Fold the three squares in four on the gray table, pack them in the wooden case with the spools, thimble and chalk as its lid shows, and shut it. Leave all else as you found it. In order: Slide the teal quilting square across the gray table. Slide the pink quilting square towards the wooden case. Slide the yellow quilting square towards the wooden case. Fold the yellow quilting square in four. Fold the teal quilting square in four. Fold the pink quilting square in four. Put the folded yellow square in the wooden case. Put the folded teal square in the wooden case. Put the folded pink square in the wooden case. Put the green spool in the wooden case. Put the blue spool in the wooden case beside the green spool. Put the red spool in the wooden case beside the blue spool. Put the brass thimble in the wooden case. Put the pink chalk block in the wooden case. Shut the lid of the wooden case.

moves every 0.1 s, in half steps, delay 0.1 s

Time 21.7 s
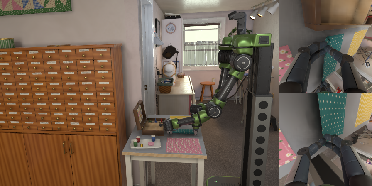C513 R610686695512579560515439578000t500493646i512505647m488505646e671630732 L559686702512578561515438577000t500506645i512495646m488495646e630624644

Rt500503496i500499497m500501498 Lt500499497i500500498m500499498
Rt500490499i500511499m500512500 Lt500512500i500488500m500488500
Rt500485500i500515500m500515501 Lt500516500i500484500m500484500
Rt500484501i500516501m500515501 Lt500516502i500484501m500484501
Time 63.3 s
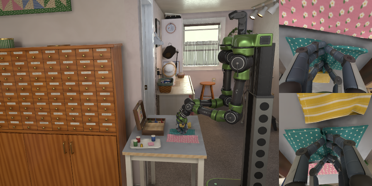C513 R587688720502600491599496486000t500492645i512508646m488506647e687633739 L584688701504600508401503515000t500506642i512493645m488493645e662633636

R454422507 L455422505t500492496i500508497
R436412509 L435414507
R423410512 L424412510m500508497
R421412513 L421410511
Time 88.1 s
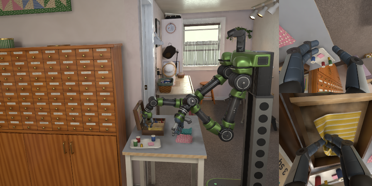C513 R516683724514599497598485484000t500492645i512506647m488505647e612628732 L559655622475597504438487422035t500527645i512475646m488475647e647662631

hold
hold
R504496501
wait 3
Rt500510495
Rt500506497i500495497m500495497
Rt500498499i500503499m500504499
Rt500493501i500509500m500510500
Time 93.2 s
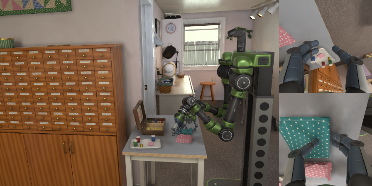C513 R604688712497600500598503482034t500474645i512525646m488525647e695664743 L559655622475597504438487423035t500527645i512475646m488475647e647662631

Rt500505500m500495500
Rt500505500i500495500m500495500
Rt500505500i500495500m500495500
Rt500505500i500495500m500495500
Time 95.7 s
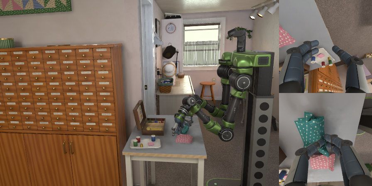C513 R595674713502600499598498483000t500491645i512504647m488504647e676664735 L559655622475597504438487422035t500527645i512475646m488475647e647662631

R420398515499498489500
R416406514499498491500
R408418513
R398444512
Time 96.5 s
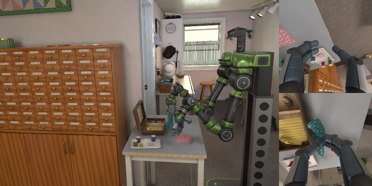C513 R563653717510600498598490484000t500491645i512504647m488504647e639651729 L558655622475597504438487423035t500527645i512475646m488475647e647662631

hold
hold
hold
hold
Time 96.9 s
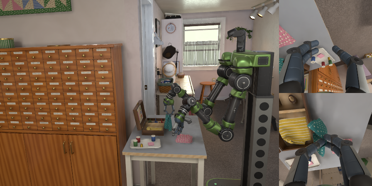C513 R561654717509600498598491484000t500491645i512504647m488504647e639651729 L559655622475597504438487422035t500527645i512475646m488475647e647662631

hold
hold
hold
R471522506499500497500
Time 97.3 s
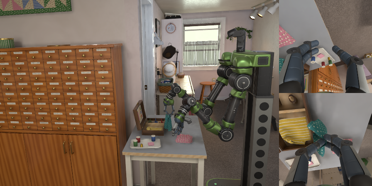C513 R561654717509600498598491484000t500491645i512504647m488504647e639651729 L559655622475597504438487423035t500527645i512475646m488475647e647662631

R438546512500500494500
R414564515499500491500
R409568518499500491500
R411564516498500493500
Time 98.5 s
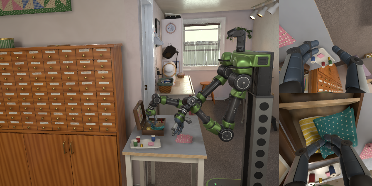C513 R521679723516599497597484484000t500491645i512504647m488504647e614631731 L559655622475597504438487423035t500527645i512475646m488475647e647662631

hold
R495500503
hold
hold
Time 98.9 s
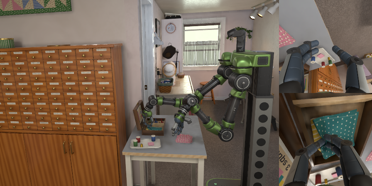C513 R516681724515599497598485484000t500491645i512504647m488504647e612628731 L559655622475597504438487423035t500527645i512475646m488475647e647662631

Rt500509496
Rt500505497i500496497m500496497
Rt500498499i500505499m500505499
Rt500494501i500510500m500511500
Rt500493502i500511501m500511501
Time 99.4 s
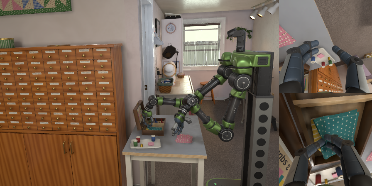C513 R516681724514599497598485484001t500489644i512508646m488507646e612628731 L559655622475597504438487423035t500527645i512475646m488475647e647662631

hold
Ri500504500
Rt500499500i500501500m500501500
R502494501
R504472499
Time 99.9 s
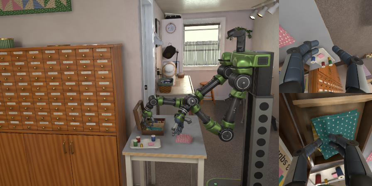C513 R516681724514599497598485484014t500484646i512515646m488515647e612628731 L559655622475597504438487423035t500527645i512475646m488475647e647662631

R515446498499500502500
R549432492501500504500
R590436486501500504500
R628450479503502505500
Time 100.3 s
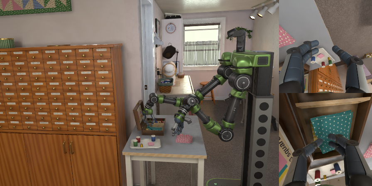C513 R520672723513599497598487483014t500484646i512515647m488515647e617634731 L558655622475597504438487423035t500527645i512475646m488475647e647662631

R649462473503502505500
R655474460502502507500
R653484445500502506500
R645498426500502506500
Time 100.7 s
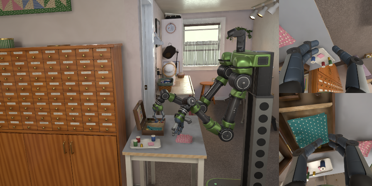C513 R545666718508600499598492482014t500484646i512515647m488515647e636650729 L559655622475597504438487422035t500527645i512475646m488475647e647662631

R636508408501504504500
R628514398503504505500
R624516392503504505500
R624516390502502507500
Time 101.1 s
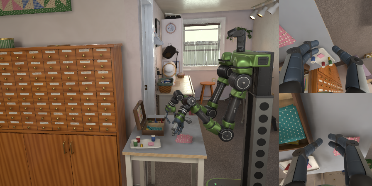C513 R568667702503600499598496480014t500484646i512515647m488515647e653658725 L559655622475597504438487422035t500527645i512475646m488475647e647662631

R624516392500502506500
R624516392500502506500
R617516400500502506500
R583510429
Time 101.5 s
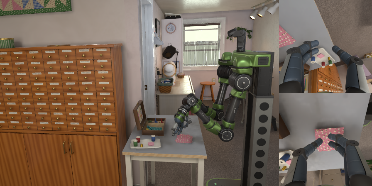C513 R589670683499600500598501479014t500484646i512515647m488515647e666661723 L559655622475597504438487423035t500527645i512475646m488475647e647662631

hold
hold
hold
hold
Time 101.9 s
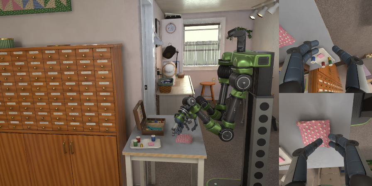C513 R596671676497600500598503478014t500484646i512515647m488515647e668661723 L559655622475597504438487423035t500527645i512475646m488475647e647662631

hold
hold
R501530484500502500500t500492500i500508500m500508500
R501560471500504500500t500490500i500510500m500511500
R501582469t500491500
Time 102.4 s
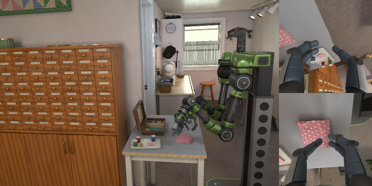C513 R596674675498600500597502478021t500480646i512518647m488518647e669662723 L559655622475597504438487422035t500527645i512475646m488475647e647662631

R502584480m500505500
R503566490
R503544499
R502522501
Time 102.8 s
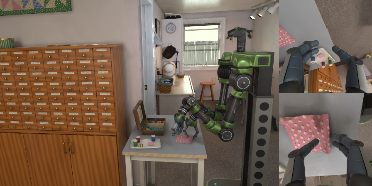C513 R596687671498600501597502477034t500474646i512525647m488525647e671662724 L559655622475597504438487422035t500527645i512475646m488475647e647662631

hold
hold
hold
Rt500505500i500495500m500495500
hold
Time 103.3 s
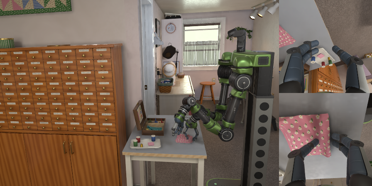C513 R596688671497600500597503477034t500474645i512525647m488525647e672662725 L559655622475597504438487423035t500527645i512475646m488475647e647662631

Rt500505500i500495500m500495500
Rt500505500i500495500m500495500
Rt500505500i500495500m500495500
Rt500505500i500495500m500495500
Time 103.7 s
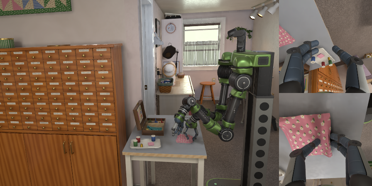C513 R596688671497600500597503477023t500479645i512519647m488519647e672662725 L559655622475597504438487423035t500527645i512475646m488475647e647662631

Rt500505500i500495500m500495500
Rt500505500i500495500m500495500
Rt500505500i500495500m500495500
Rt500505500i500494500m500495500
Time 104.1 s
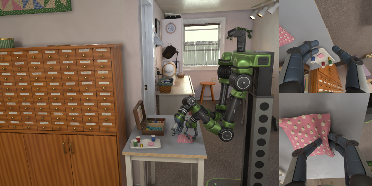C513 R596688671497600500597503477013t500484645i512514647m488514647e672662725 L559655622475597504438487422035t500527645i512475646m488475647e647662631

Rt500505500i500494500m500494500
Rt500499500i500493500m500494500
Ri500493499m500493499
Ri500493499m500493499
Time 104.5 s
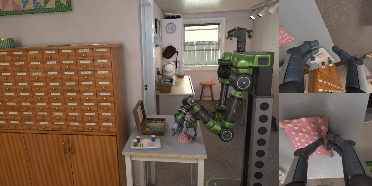C513 R596688671497600500597503477006t500485646i512509647m488509647e672662725 L559655622475597504438487422035t500527645i512475646m488475647e647662631

Ri500493499m500493499
Rt500501500
Rt500504498i500497498m500497498
Rt500510497i500494497m500494497
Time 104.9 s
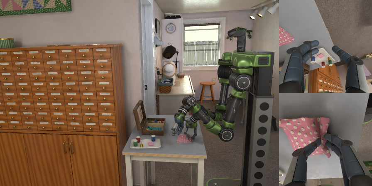C513 R596688671498600500597502477004t500483646i512504647m488504647e672662725 L559655622475597504438487422035t500527645i512475646m488475647e647662631

Rt500513495i500491496m500491496
hold
R497486503i500492496m500492496
R490462505t500510496
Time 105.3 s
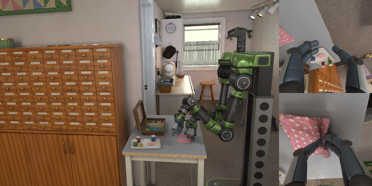C513 R596688671498600500597502477000t500487645i512503647m488503646e672662725 L559655622475597504438487423035t500527645i512475646m488475647e647662631

R472432514499500497500
R453412529500496494500
R435400540499494491500
R427396546499494491500
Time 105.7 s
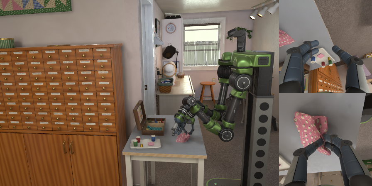C513 R589675675501600500598499478000t500487644i512503646m488503646e664660721 L559655622475597504438487422035t500527645i512475646m488475647e647662631

R424394550499494491500
R425396552499494491500
R426406563499494491500
R429422580498494493500
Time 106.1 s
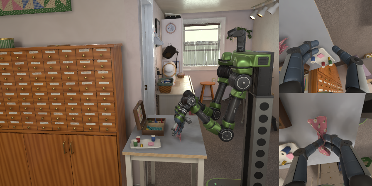C513 R575658684506600499598494482000t500487644i512503646m488503646e648654716 L559655622475597504438487422035t500527645i512475646m488475647e647662631

R437450600499496496500
R448478618
R458502627
R461512630500500500500
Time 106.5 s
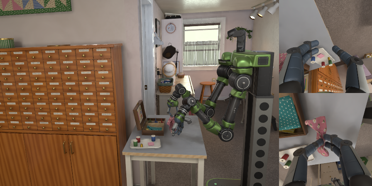C513 R565652703509600498598491484000t500487644i512503646m488503646e640651723 L559655622475597504438487423035t500527645i512475646m488475647e647662631

R470514608
R484508566
hold
hold
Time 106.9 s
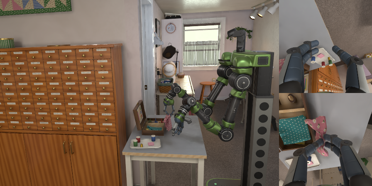C513 R561654717509600498598491484000t500487644i512503646m488503646e639651729 L559655622475597504438487423035t500527645i512475646m488475647e647662631

hold
hold
hold
hold
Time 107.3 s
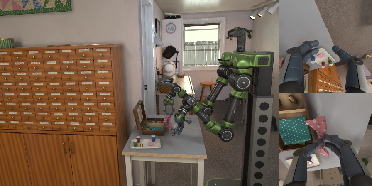C513 R561654717509600498598491484000t500487644i512503646m488503646e639651729 L559655622475597504438487423035t500527645i512475646m488475647e647662631

hold
hold
hold
R471522506499500497500
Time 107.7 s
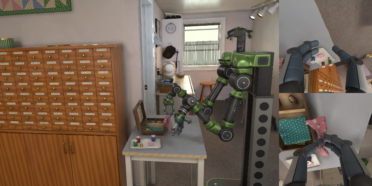C513 R561654717509600498598491484000t500487644i512503646m488503646e639651729 L559655622475597504438487423035t500527645i512475646m488475647e647662631

R438544512498500493500
R414560515499500491500
R407562517499500491500
R409560516498500493500
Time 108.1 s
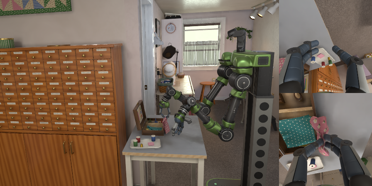C513 R549663719514599498598486484000t500487644i512503646m488503646e632647730 L558655622475597504438487423035t500527645i512475646m488475647e647662631

R411554516499500496500
R416546515
R418540514
R420534515
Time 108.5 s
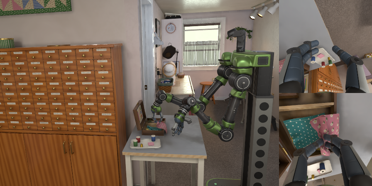C513 R533671721517599497597483484000t500487644i512503646m488503646e623640731 L559655622475597504438487423035t500527645i512475646m488475647e647662631

R420530515499500504500
R422528515500500506500
R427526513
R451518510
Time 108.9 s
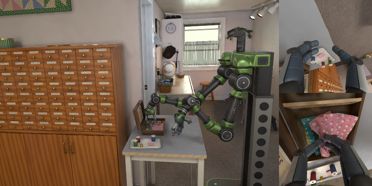C513 R520677723516599497597484484000t500487644i512503646m488503646e614631731 L559655622475597504438487423035t500527645i512475646m488475647e647662631

R475508505
hold
hold
hold
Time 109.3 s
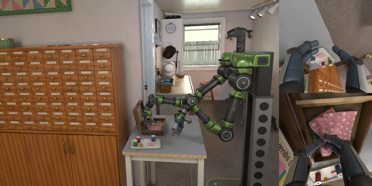C513 R516678724515599498598485484000t500487644i512503646m488503646e611628731 L559655622475597504438487423035t500527645i512475646m488475647e647662631

Ri500493497m500493497
Rt500506498i500497498m500497498
Rt500501500i500506500m500506500
Rt500497501i500511500m500511500
Rt500496502i500512501m500511501
Rt500496501i500508501
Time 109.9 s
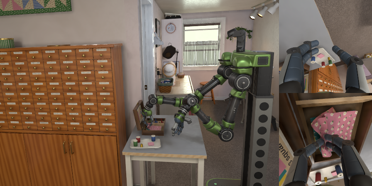C513 R516678724514599498598485484006t500487645i512510646m488510646e611628731 L559655622475597504438487423035t500527645i512475646m488475647e647662631

hold
Ri500501500m500501500
R502492501
R504470501
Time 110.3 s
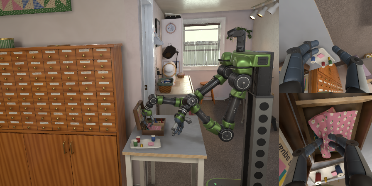C513 R516678724514599498598485484014t500484646i512515647m488515647e611628731 L559655622475597504438487423035t500527645i512475646m488475647e647662631

R508444494499500502500
R511436457500500506500
R515444412502500513500
R516460369504500520500
